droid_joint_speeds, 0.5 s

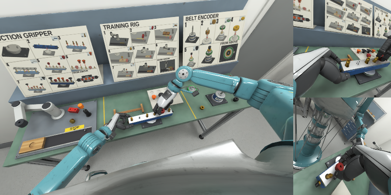R joints 52 49 -69 98 97 -68 -73, 369 -174 87, 1 0 -100, -35 94 0, 28, tips 15 25 124, 22 69 125, 4 68 125. L joints 5 28 -46 107 18 -27 68, 367 4 45, 0 -79 -62, -100 0 0, 17, tips 16 -25 124, 14 -69 125, 6 -45 63. Torso joints 419. Base. Head -14 54. Camera 106 -18 615, 56 -14 -81, -25 -97 0

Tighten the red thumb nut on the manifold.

[0.35, -0.58, -0.32, -0.54, -0.05, -1.02, -1.50, 0.69, 0.000, 0.000, 0.000, 0.000, 0.000, 0.000, 0.000, 0.002, 0.001, 0.00, 0.00, 0.00, 0.00, 0.00, 0.00, 0.00, 0.99, -0.003, 0.000, 0.000, 0.000, 0.000, 0.000, 0.000, 0.000, 0.000, 0.001, 0.000, 0.000, 0.000, 0.00, 0.00]
